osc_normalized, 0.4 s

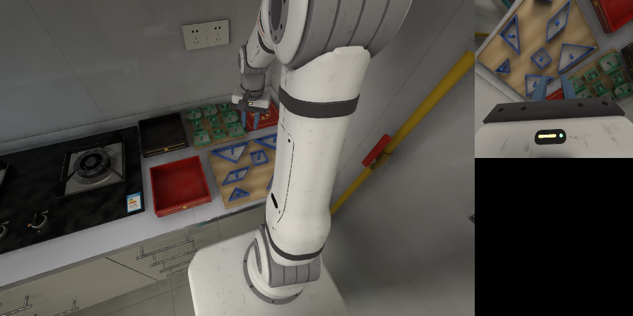R 474 -84 182, -1 0 -100, 55 84 -1, 28. Base. Camera -6 126 688, 57 -19 -80, -32 -95 0

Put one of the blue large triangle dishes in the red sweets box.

[0.197, 0.256, -0.210, 0.002, -0.001, -0.159, 0.50, 0.000, 0.000, 0.000]
